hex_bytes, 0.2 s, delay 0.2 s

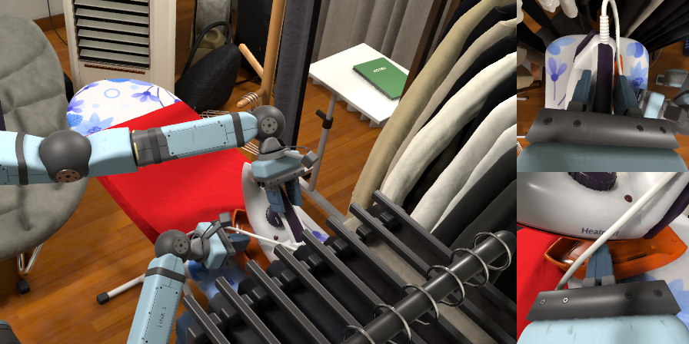R 80 1016 860, 85 30 43, 44 2 -90, 0. L 161 882 863, 34 79 -50, -83 0 -56, 35. Camera 1814, 8 68 73, 99 -11 0

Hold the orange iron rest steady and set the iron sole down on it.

800800800800800800FF1800800800800800800B80
